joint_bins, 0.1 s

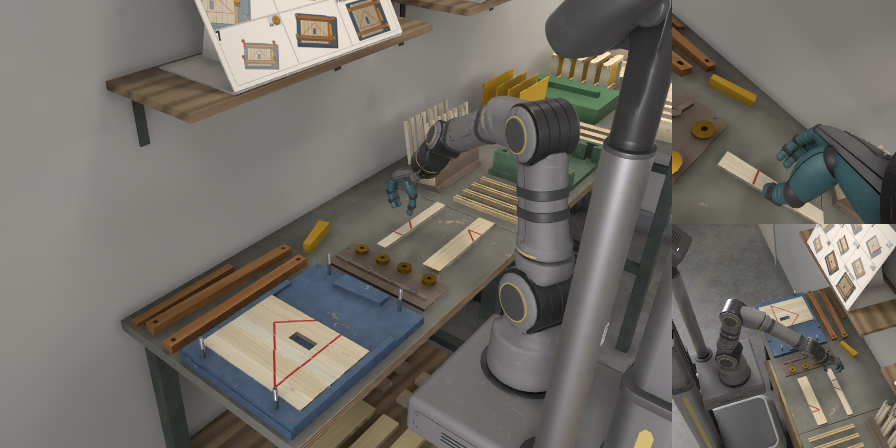R joints 24 6 -6 116 25 27 -37, 456 -181 88, -3 1 -100, 98 -22 -4, 31, tips 12 18 105, 18 61 105, 3 61 105. Torso joints 417. Base. Camera -238 831 807, 56 -64 -53, -76 -66 -1

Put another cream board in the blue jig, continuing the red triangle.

144 139 138 118 134 134 110 99 128 128 128 128 128 128 128 128 128 128 128 128 128
